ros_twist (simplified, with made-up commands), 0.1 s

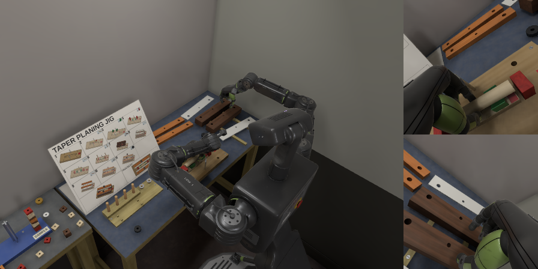R 560 -479 136, 1 0 -100, 100 -1 1, 27, tips 15 18 124, 15 76 125, 7 43 74, -10 40 66, -21 39 60. L 457 -117 63, 0 -6 -100, -100 2 0, 8, tips 15 -30 124, 16 -60 126, 7 -45 63, -10 -43 56, -22 -42 51. Base. Camera -189 710 1204, 44 -58 -68, -75 -65 7

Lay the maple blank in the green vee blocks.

right_twist: {linear: {x: 0.000, y: 0.000, z: 0.000}, angular: {x: 0.00, y: 0.00, z: 0.00}}
right_gripper: {position: 0.027}
right_thumb: {thumb_x: 0.000, thumb_y: 0.000, thumb_z: 0.000}
right_index: {index_x: 0.000, index_y: 0.000, index_z: 0.000}
right_middle: {middle_x: 0.000, middle_y: 0.000, middle_z: 0.000}
right_ring: {ring_x: 0.000, ring_y: 0.000, ring_z: 0.000}
right_little: {little_x: 0.000, little_y: 0.000, little_z: 0.000}
left_twist: {linear: {x: -0.005, y: -0.009, z: -0.016}, angular: {x: -0.09, y: 0.02, z: 0.13}}
left_gripper: {position: 0.000}
left_thumb: {thumb_x: 0.000, thumb_y: 0.000, thumb_z: 0.000}
left_index: {index_x: 0.000, index_y: 0.000, index_z: 0.000}
left_middle: {middle_x: 0.000, middle_y: 0.000, middle_z: 0.000}
left_ring: {ring_x: 0.000, ring_y: 0.000, ring_z: 0.000}
left_little: {little_x: 0.000, little_y: 0.000, little_z: 0.000}
cmd_vel: {linear: {x: 0.000, y: 0.000}, angular: {z: 0.00}}
